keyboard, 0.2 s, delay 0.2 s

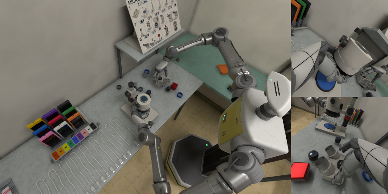R 195 924 806, 13 96 -23, -83 -2 -56, 104, tips 9 -10 133, 25 112 135, 7 113 136, -11 43 71. L 37 865 494, 37 26 89, 93 0 -38, 78, tips 11 -3 134, 26 -97 136, 7 -97 135, -11 -43 70. Base. Camera 995, 6 83 55, 100 -7 0

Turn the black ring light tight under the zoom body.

R> x1 L> d1 q7 x17 thumb 0 -1 0 index 0 2 0 middle 0 2 0 ring 0 0 -1
